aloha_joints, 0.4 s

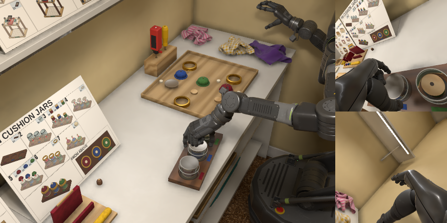R joints -20 10 16 141 2 -18 4, 410 -321 183, 89 -22 -41, 43 9 90, 96, tips 15 -12 123, 21 106 124, 4 106 125, -13 107 122, -28 104 102. L joints 93 99 -104 111 -127 51 -123, 391 545 72, 2 1 -100, -87 -49 -2, 50, tips 15 -2 124, 15 -91 125, 6 -43 74, -10 -41 65, -22 -40 58. Torso joints 263. Base. Camera 43 1491 1025, 34 -70 -63, -90 -44 0
[1.629, 1.723, -1.811, 1.938, -2.223, 0.894, -2.148, 0.52, 0.015, -0.002, 0.124, 0.015, -0.091, 0.125, 0.006, -0.043, 0.074, -0.010, -0.041, 0.065, -0.022, -0.040, 0.058, -0.341, 0.178, 0.281, 2.465, 0.028, -0.314, 0.069, 1.00, 0.015, -0.012, 0.123, 0.021, 0.106, 0.124, 0.004, 0.106, 0.125, -0.013, 0.107, 0.122, -0.028, 0.104, 0.102, 0.263, 0.000, 0.000, 0.000]

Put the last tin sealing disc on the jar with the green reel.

[1.647, 1.596, -1.728, 1.980, -2.219, 1.060, -2.050, 0.53, 0.015, -0.002, 0.124, 0.015, -0.092, 0.125, 0.006, -0.043, 0.074, -0.010, -0.040, 0.066, -0.021, -0.039, 0.060, -0.340, 0.179, 0.281, 2.463, 0.028, -0.315, 0.069, 1.00, 0.015, -0.012, 0.123, 0.021, 0.106, 0.124, 0.004, 0.106, 0.125, -0.013, 0.107, 0.122, -0.028, 0.104, 0.102, 0.263, 0.000, 0.000, 0.000]
